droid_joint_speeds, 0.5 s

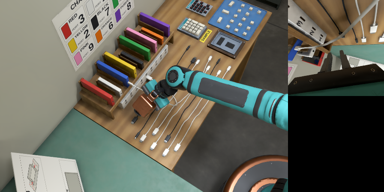R joints 8 0 113 54 46 -115, 748 37 104, 54 51 -67, -84 38 -39, 25. Camera 380 472 1199, 30 -39 -87, -86 -51 -6

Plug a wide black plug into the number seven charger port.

[0.07, 0.21, -0.17, -0.03, 0.62, 0.09, 0.77]
